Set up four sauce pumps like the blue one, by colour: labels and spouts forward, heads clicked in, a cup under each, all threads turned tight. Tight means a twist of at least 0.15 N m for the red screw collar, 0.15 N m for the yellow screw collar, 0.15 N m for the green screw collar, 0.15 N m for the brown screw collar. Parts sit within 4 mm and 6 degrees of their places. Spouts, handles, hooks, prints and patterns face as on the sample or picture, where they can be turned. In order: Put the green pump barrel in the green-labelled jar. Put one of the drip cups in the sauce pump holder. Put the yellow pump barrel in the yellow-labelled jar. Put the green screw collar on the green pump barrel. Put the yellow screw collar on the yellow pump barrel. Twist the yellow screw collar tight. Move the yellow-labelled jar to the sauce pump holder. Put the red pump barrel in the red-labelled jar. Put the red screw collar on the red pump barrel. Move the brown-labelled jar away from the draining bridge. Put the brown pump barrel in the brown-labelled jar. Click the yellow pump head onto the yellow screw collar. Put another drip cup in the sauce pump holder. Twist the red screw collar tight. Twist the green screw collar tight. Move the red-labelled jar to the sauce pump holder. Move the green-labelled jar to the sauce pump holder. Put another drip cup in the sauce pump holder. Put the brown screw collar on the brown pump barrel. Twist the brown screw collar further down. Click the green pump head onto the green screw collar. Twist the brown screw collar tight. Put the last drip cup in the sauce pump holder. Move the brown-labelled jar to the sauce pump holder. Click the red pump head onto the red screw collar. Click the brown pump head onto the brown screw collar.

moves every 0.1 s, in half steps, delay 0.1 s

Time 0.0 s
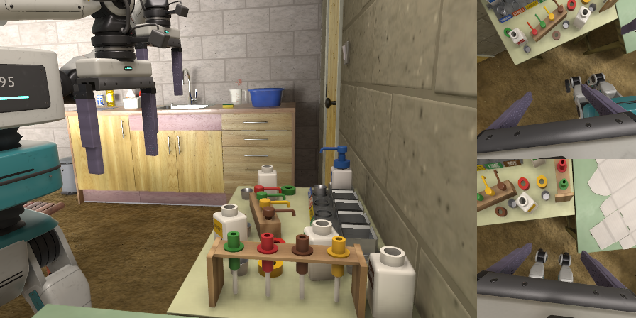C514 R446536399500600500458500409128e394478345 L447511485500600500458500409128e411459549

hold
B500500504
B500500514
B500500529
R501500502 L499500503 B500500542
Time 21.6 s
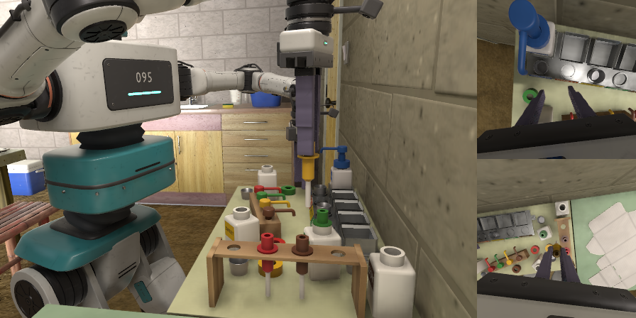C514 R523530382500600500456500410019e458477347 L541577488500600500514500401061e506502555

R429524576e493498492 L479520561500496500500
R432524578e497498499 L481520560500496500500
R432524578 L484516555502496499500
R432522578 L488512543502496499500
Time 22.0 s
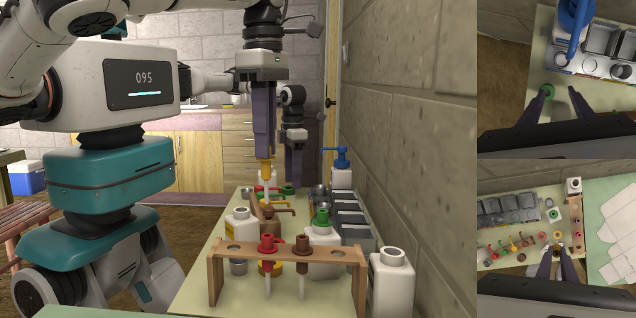C514 R506535401500600499455500410019e456476345 L536582504500600500517500401061e494503564

R433522573 L490510530501496502500
R444520563 L495506516
R458514546
R479506525
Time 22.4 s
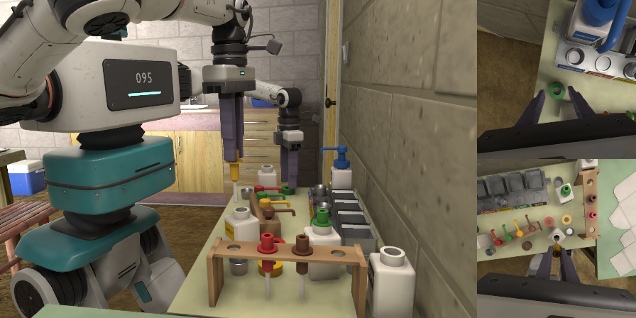C514 R492539416500600500456500410019e458475348 L534583509500600500519500402061e489503567

R494502508
hold
hold
R515492487
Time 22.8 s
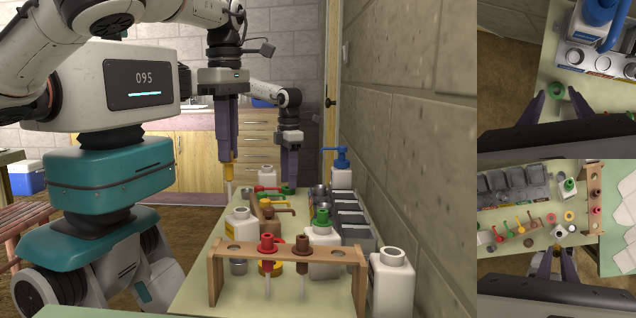C514 R491540418500600500455500410019e459475350 L534583509500600500519500402061e489503567

R528486477
R526496477e494494495
R520510483e499502496
R512510492
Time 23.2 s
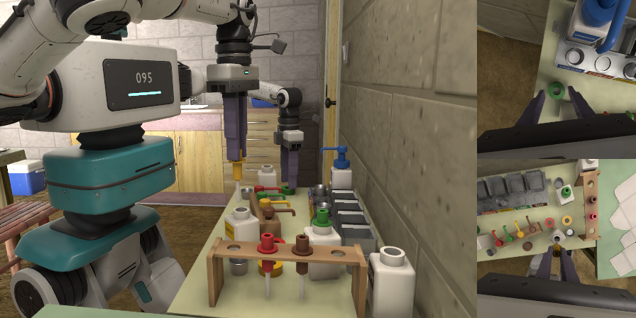C514 R495539414499600500455500410019e459475349 L534583509500600500519500402061e489503567

hold
hold
hold
R500528500 L500512500
R498556501 L498522501
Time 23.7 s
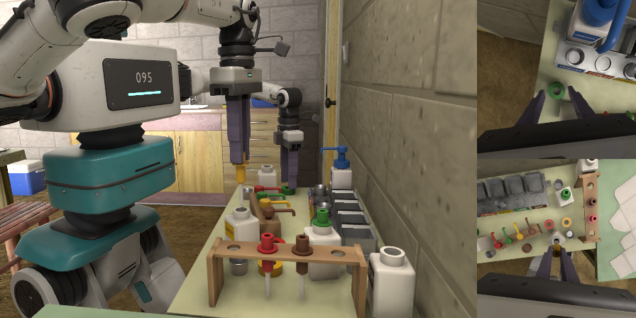C514 R496540413500600500455500410019e459476348 L534583509500600500519500402061e489503567

R498566501 L499526498
R498564501 L499522498500500500478
R500554500 L499512498
R500546500499500498500 L498504501
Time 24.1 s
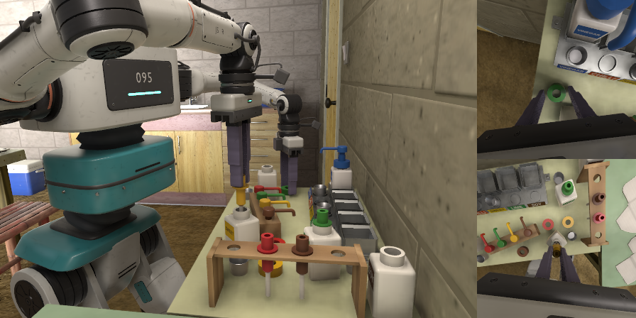C514 R496553413500600500455500410019e461483347 L534588509499600500519500402061e490503567

R500542500e504514501
R500536500500500500515e502510499
R500522500
L500500500500500500492
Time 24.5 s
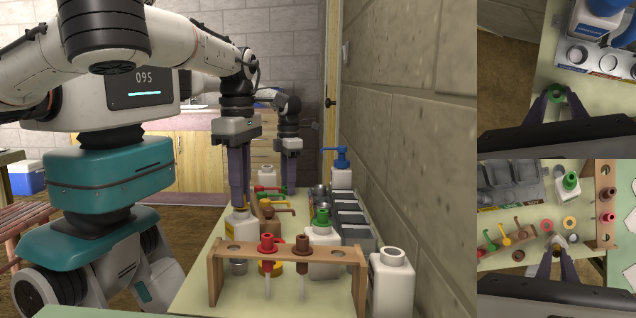C514 R496562413500600500456500410019e462486347 L534589509500600500519500402045e490504567

hold
hold
hold
hold
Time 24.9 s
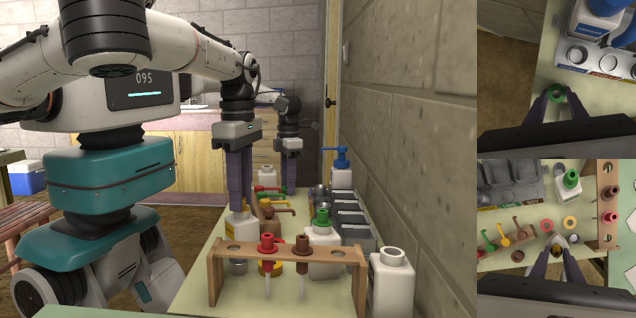C514 R496564414500600500455500410034e462487347 L534589509500600500519500402045e490504567

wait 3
L502496499
L502472499
R499494498 L500442500500492500500
R496470495 L499418496500456500500
R494446487 L499404490500416500500
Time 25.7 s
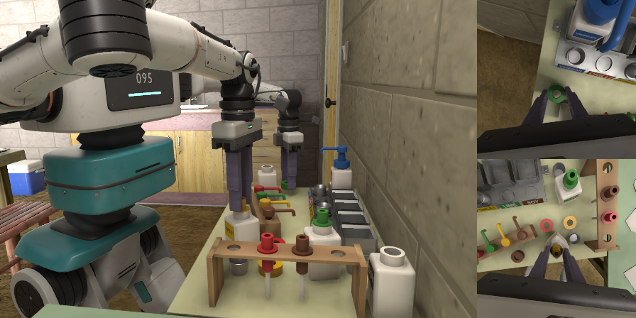C514 R496563413500600500455500410034e462487347 L534582509500600500522500402045e488503567

R486450469 L499406471500400500500
R479468452 L499418448501398502500
R476484443 L500442425501400502500
R475492441 L499466410500402500500
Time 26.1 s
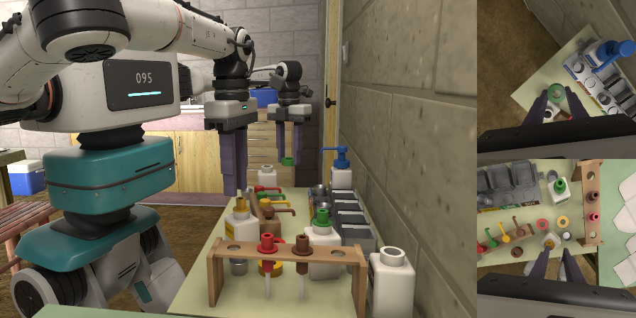C514 R493553407500600500455500410034e456483342 L534562503500600500580500440045e493502565

R473494441 L499482402500400500500
R473494439e449498457 L498492398500398500500e569470433
R472494437e446498460 L497496396500396500500e567464427
R472496437e446504460 L500494398499396498500e557474422
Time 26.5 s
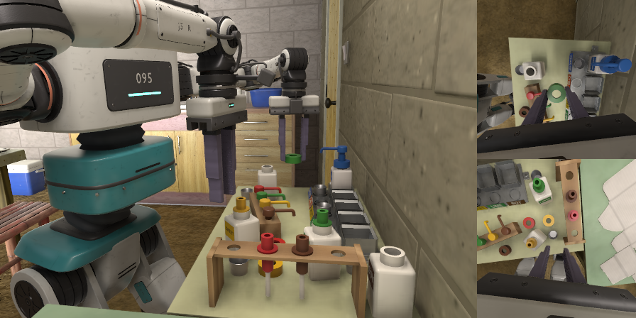C514 R488552395500600500456500410034e445483331 L534557484499600501600501502045e509498551

R473496439e445506465 L498498398497396499500e554482416
R472496437 L498498398497396499500e546482412
R471494434 L498496398499396498500
R469494428 L499494396499396498500
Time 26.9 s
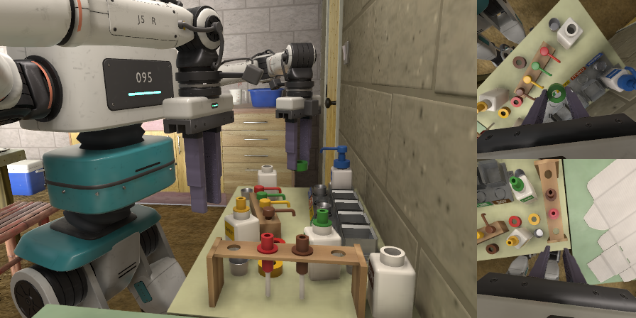C514 R482551379500600500455500410034e432484322 L533556459500600501562500579045e522493532

R471492432 L497494396497398499500
R472494435 L497496396498398501500
R475494439 L500496398500396500500
R475496439e442506489 L500496398499396498500e504480398
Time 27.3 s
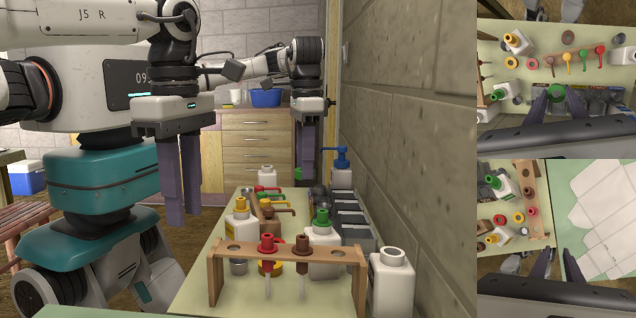C514 R475549364500600500456500410034e417488316 L533555435499600501488499599045e528490510

R472494437 L498494398499398498500
R472494437 L498494398499398498500
R475496441 L498496398499396498500
R477496444 L498498400497402499500
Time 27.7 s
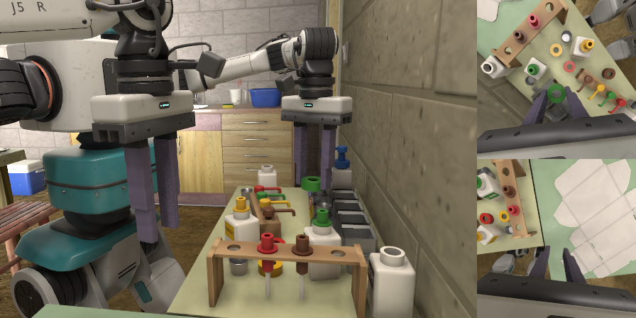C514 R469548350500600500456500410034e404490314 L533554412499600501421499561045e528486487

R480496454 L499510421497438499500
R486496469 L501522448499476498500
R493498483 L502518474
hold
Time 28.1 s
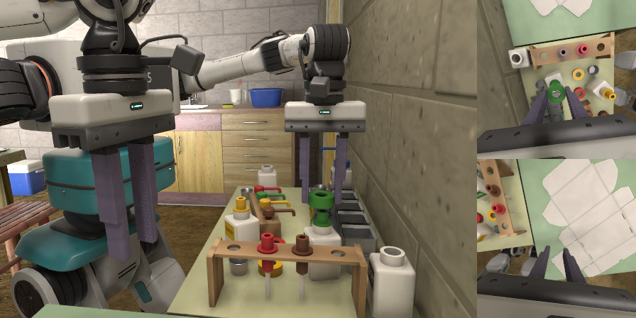C514 R465547340500600500456500410034e396492313 L532556395500600501401500517045e523487469

hold
hold
hold
L500512500
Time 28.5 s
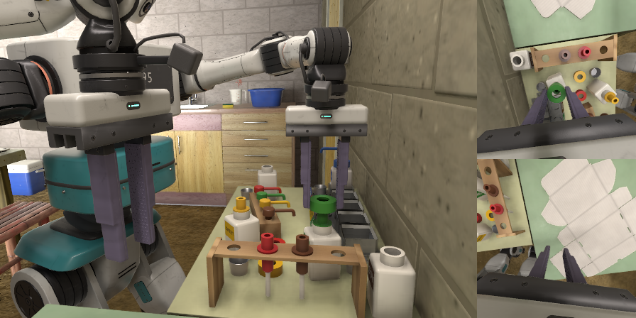C514 R465547340500600500455500410034e395492313 L533557394500600500401500517045e523488468

L499522498
L499526498
L499524498498500501500
L500524500
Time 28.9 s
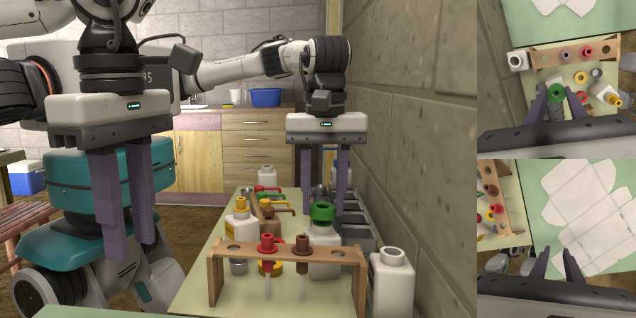C514 R465547340500600500455500410034e395492313 L532561394500600501401500517045e523490468

L501522502500508500500
L500516500500548500500
L499510498500594500500
L499510498500614500500
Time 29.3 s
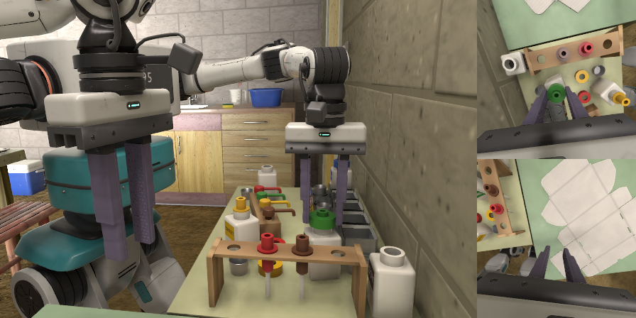C514 R464547340500600500455500410034e395492313 L532564394500600500405500532045e523492468

L500510500500616500500
L498510501501618502500
L498510501500618500500
L498510501500618500500
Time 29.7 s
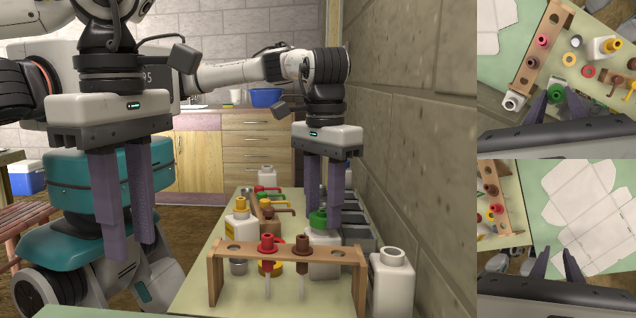C514 R464547340500600500455500410034e395492313 L533565394500600500453500588045e524494468

L498510501500618500500
L499510503500618500500
L501510502500618500500
L501510502500618500500
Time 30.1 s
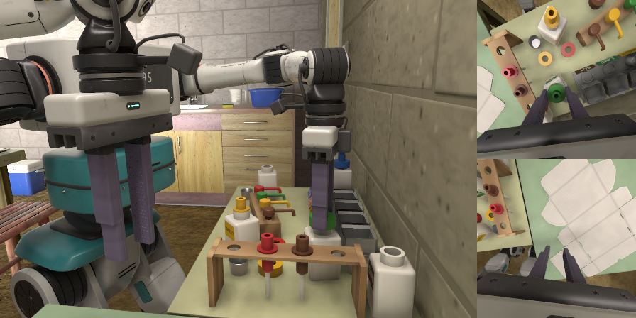C514 R464547340500600500455500410034e395492313 L532565394500600500540500592045e524495469

L501510502500618500500
L501510502500618500500
L501510502500618500500
L501510502500618500500
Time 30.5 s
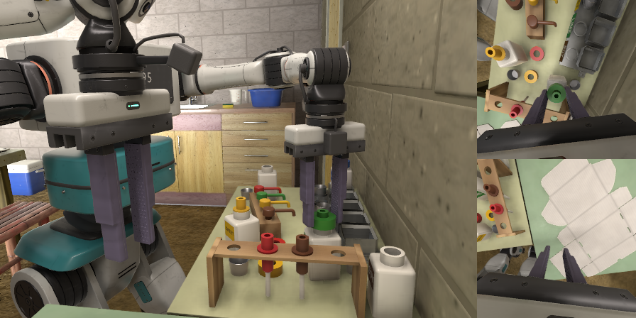C514 R464547340500600500455500410034e395492313 L532565394500600500599500516045e524496469

L501510502500618500500
L501510502500618500500
L500510500500618500500
L500510500500618500500
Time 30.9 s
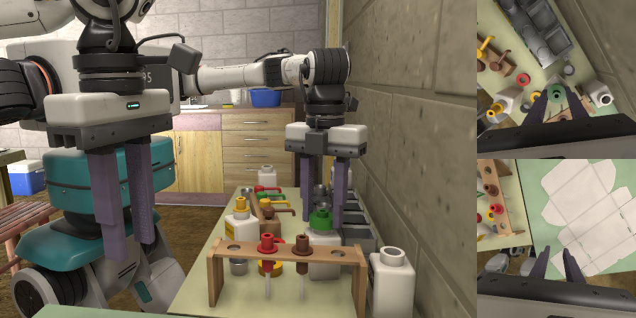C514 R464547340500600500455500410034e395492313 L532565394500600499581500441045e524497469

L500510500500618500500
L500510500500618500500
L500510500500618500500
L500510500500616500500
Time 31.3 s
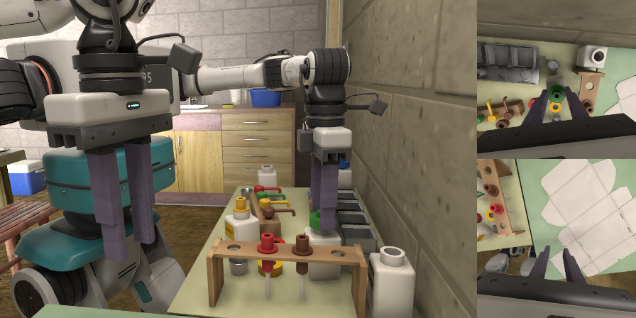C514 R464547340500600500455500410034e395492313 L533565394500600500494500400045e524498468

L500510500500616500500
L500508500500618500500
L500506500500610500513
L500506500500568500500
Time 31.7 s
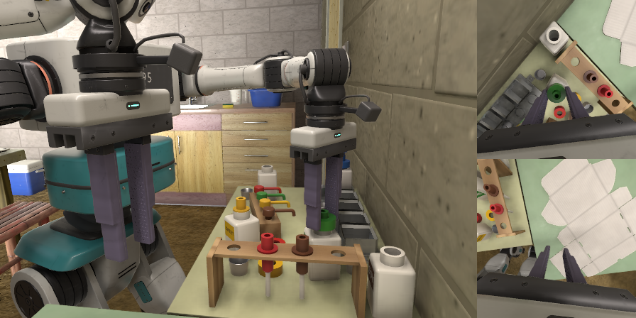C514 R464547340500600500455500410034e395492313 L533565393500600500426500433045e524499468

L500504500500524500500
hold
hold
L500500500
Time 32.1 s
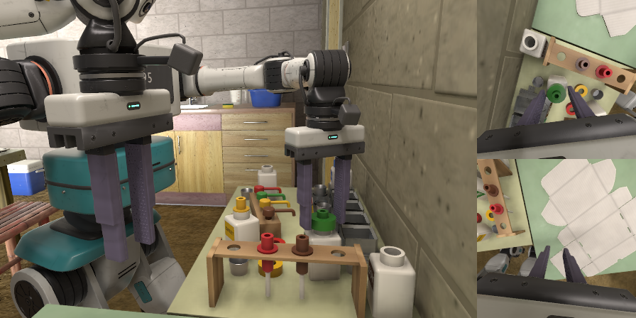C514 R465547340500600500455500410034e395492313 L533566393500600500405500469058e524499468

hold
hold
L500476500
L496450501
L478442503
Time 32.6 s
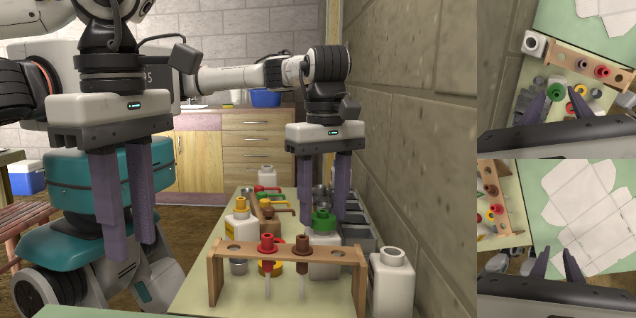C514 R465547340500600500455500410034e395492313 L532562393500600500405500469058e524498468

L458450507500494500503
L456476507500460500500e501478510
L466504506501424502500
L472520504501408502500
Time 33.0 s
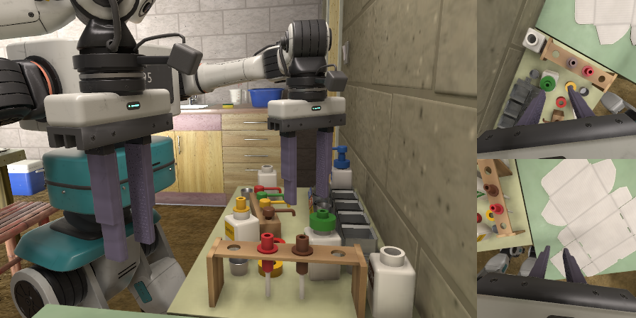C514 R464547340500600500455500410034e395492313 L524554395501600500414500449060e524492470

L472524504501404502500
L470528505500404500500
L468530506500404500500
L472530504500404500500
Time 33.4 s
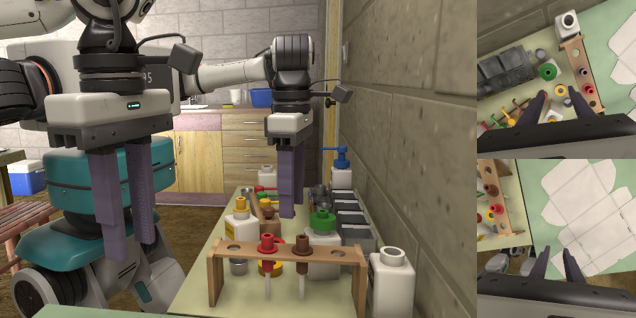C514 R465547340500600500455500410034e395492313 L518560396500600500469500405061e525493471

L478530503501404502500
L480530504501406502500
L482534503500412500500
L480556504500444500500
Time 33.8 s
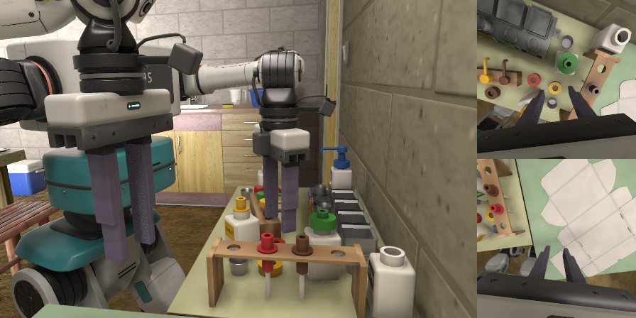C514 R465547340500600500455500410034e395492313 L513567397500600500540500408061e525496471

L480578502
L486574502
L494554500
L500528500
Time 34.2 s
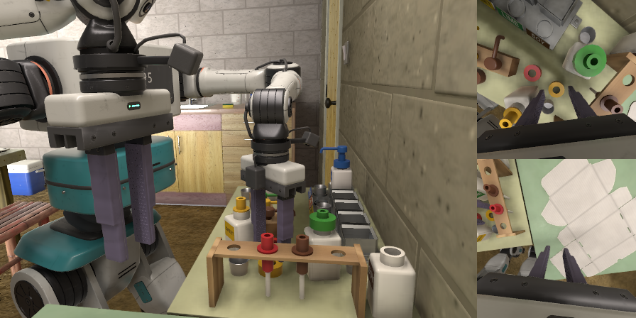C514 R465547340500600500455500410034e395492313 L510580397500600501554501416061e525503470

hold
hold
hold
L498510501e499498498
L497522499
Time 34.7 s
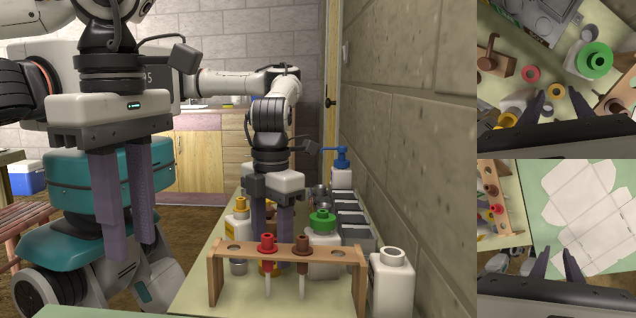C514 R465547340500600500455500410034e395492313 L510584397500600500554500416061e525505470

L497524499
L497522499500498500477
hold
L500504500
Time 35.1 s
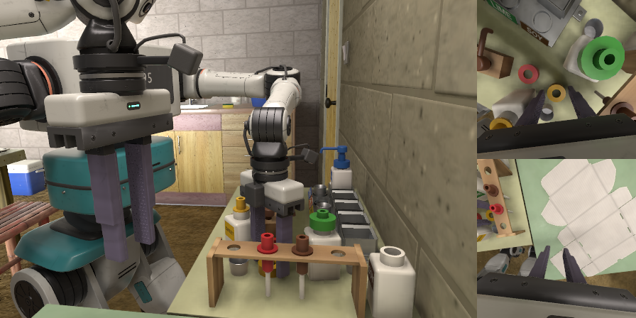C514 R465547340500600500455500410034e395493313 L509588397500600500555500416061e524506469

hold
hold
hold
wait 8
L500496500
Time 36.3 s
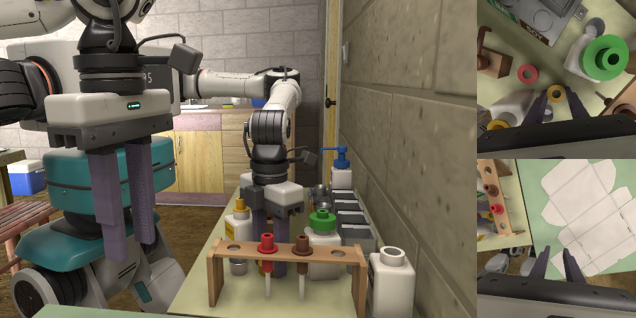C514 R465547340500600500455500410034e395493313 L509589397500600500555500416046e524507469

L500476500
L500452500500494500500
L500446500500454500500
L500450500500410500500
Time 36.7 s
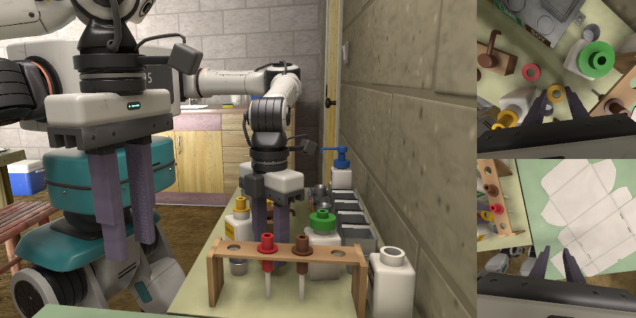C514 R465547340500600500455500410034e395493313 L509582397500600500561500420046e525504469

L500454500500394500500
L499454503500390500500
L497454505500390500500
L495454506500390500500
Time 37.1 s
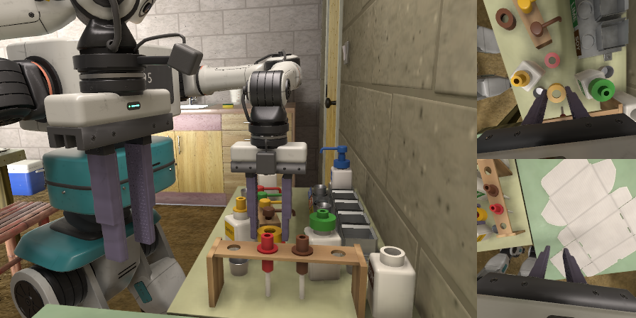C514 R465547340500600500455500410034e395493313 L509571397500600500599500489046e525498470

L492456509500390500500
L490458514501388502500e499462509
L487460519501388502500
L484462522502390499500
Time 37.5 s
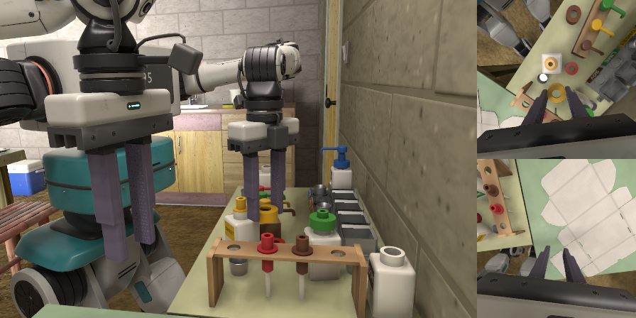C514 R465547340500600500455500410034e395492313 L507562400500600500574500568046e525491472

L480466525502390499500
L479470527501390502500
L478474530501390502500
L476478532503388501500
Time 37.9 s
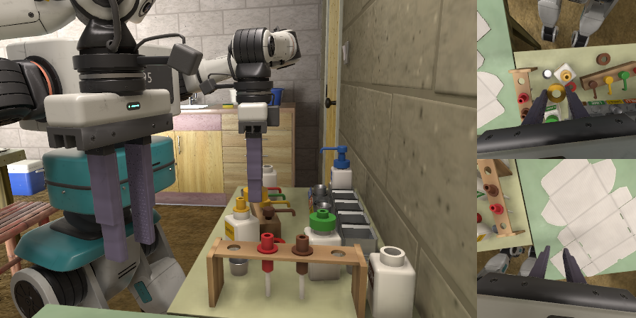C514 R465547340500600500455500410034e395492313 L503554405500600499499501600046e525484477

L475486533502388499500
L475496533500398500500
L480518525501436502500
L488534514
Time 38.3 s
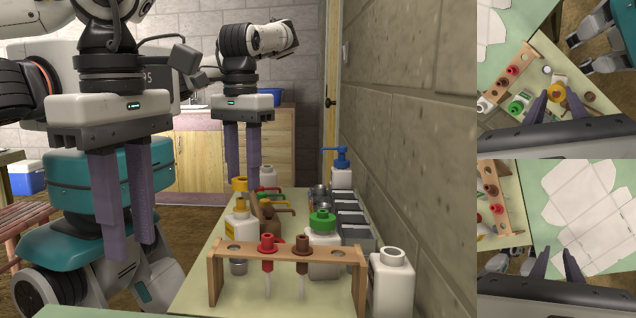C514 R465547340500600500455500410034e395492313 L497552412501600499429501570046e524477482

L495526506
L501508502500500500500
hold
L500500500
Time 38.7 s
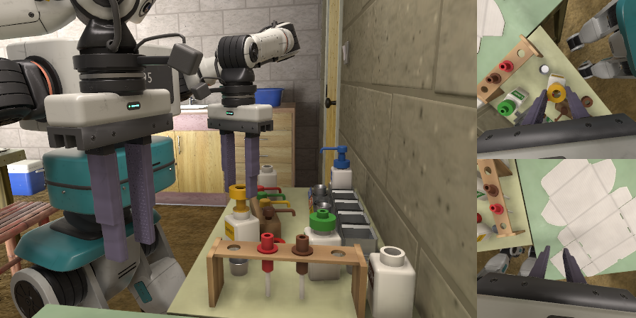C514 R465547340500600500455500410034e395492313 L496557414500600500426500567046e525479483

L500502500
L499512498500496500500
L499522498500494500500
L499526498500492500500
L500524500500492500500
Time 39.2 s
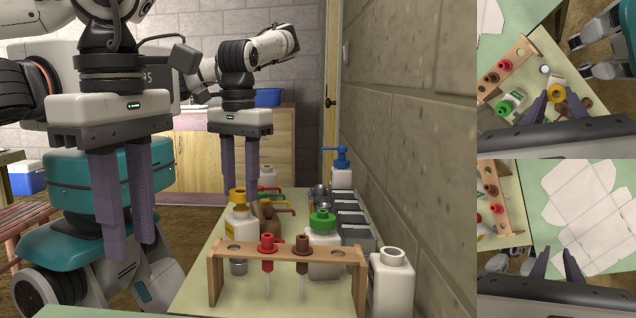C514 R465547340500600500455500410034e395492313 L496559414500600500425500566046e525480482

L500524500
L500522500499508498500
L500516500500550500500
L500510500500594500500e505514503
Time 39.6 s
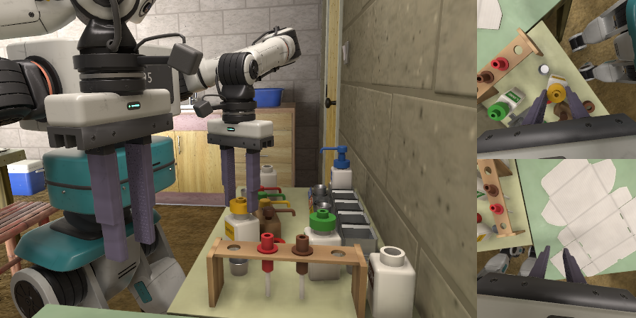C514 R465547340500600500455500410034e395492313 L496564413500600500424500565046e526482481

L500510500500614500500e504516501
L500510500500616500500e504518501
L501510502500616500500e505520503
L501510502500618500500e505520503
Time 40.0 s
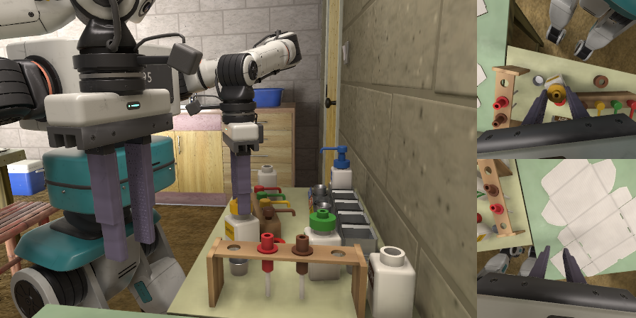C514 R465547340500600500455500410034e395492313 L496565413500600500492500600046e526485481

L501510502500620500500e502514499
L501510502500618500500
L501510502500618500500
L501510502500618500500
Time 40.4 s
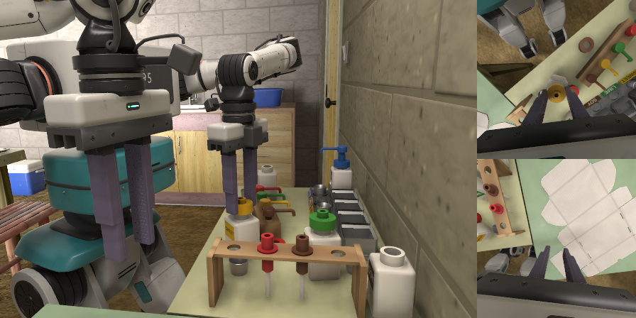C514 R464547340500600500455500410034e395493313 L496565413500600500573500569046e527488482

L501510502500618500500
L501510502500618500500
L501510502500618500500
L501510502500618500500
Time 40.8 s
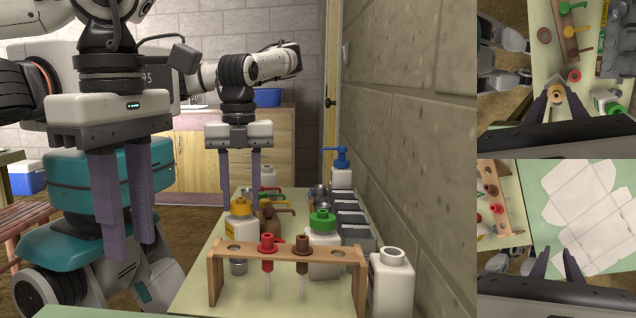C514 R464547340500600500455500410034e395493313 L496565413500600500600500497046e528491482

L501510502500618500500e503510503
L501510502500616500500e500504500
L501510502500616500500
L503510501500618500500
